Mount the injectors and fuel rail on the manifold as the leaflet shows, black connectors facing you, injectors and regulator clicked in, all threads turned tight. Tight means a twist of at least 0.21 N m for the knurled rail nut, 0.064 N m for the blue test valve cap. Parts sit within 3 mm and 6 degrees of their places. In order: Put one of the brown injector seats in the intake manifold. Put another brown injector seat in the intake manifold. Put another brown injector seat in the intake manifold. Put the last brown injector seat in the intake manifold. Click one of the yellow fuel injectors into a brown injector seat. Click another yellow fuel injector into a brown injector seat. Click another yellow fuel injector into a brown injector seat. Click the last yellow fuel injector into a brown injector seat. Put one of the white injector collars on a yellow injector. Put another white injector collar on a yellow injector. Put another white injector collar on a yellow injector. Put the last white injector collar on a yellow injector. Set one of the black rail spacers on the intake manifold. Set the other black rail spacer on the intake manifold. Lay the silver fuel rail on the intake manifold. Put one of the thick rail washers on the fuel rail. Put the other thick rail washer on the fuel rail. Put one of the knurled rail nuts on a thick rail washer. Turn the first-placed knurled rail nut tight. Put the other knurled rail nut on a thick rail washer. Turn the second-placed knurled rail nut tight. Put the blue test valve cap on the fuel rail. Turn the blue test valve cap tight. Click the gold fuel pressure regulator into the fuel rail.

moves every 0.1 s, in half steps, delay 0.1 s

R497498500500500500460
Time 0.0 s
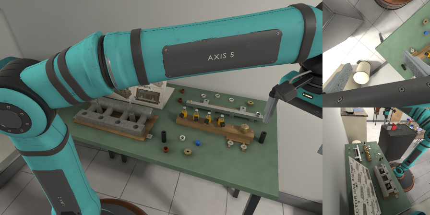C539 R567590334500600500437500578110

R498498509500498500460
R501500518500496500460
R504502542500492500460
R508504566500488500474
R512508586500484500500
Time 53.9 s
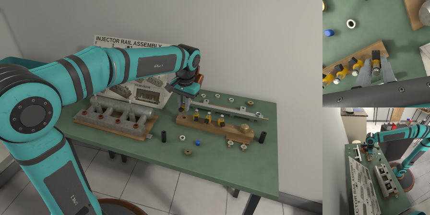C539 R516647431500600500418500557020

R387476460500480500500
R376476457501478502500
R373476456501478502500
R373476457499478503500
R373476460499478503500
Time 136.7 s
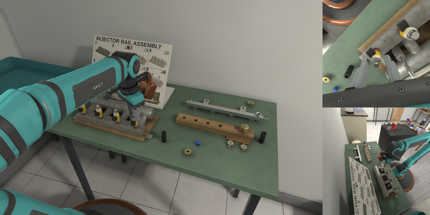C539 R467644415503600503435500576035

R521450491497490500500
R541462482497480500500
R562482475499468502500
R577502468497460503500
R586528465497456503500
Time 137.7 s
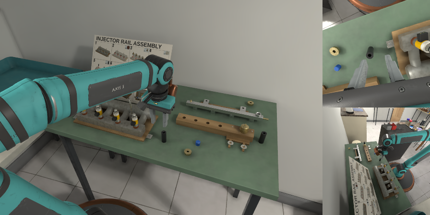C539 R493647405500600501409500541038

R510528493
R501516497
R499508498
hold
hold
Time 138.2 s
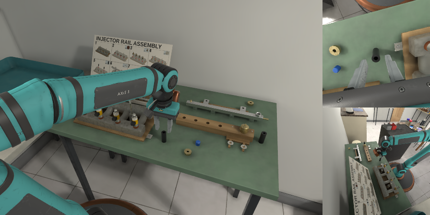C539 R495652404500600500407500536038

hold
R499512498
R499526498
R499536498
R499536498
R499528498
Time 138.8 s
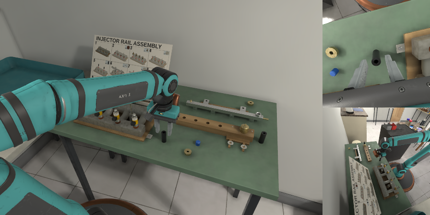C539 R496657404500600499407500537038

R499518498
R500508500
hold
hold
R497500499502500499462
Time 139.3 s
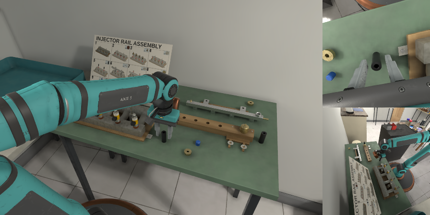C539 R496660404500600499407500537038

hold
hold
hold
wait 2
R499484498
R499470498
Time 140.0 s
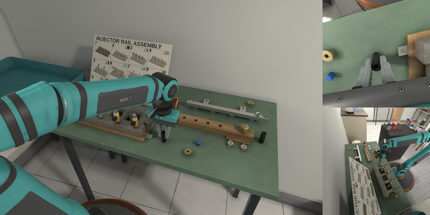C539 R496660404500600500407500537018

R494452502
R487440505
R470430516
R452422525
R433414537
